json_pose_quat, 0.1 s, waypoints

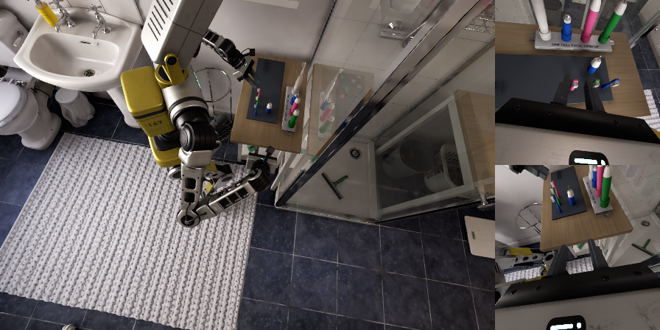R 288 -247 136, 44 69 -58, 84 -54 0, 39. L 407 104 117, 53 -52 -67, -70 -71 0, 27. Base. Camera 42 -573 973, 18 32 -93, 93 -37 5
{"right": {"position": [0.288, -0.247, 0.136], "rotation": [0.221, -0.778, -0.428, -0.404], "gripper": 0.039}, "left": {"position": [0.407, 0.104, 0.117], "rotation": [0.152, 0.846, -0.348, 0.375], "gripper": 0.027}, "base": [0.000, 0.000, 0.000]}

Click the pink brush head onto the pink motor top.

{"right": {"position": [0.287, -0.248, 0.136], "rotation": [0.223, -0.776, -0.427, -0.408]}, "left": {"position": [0.394, 0.124, 0.107], "rotation": [0.187, 0.813, -0.373, 0.406]}}
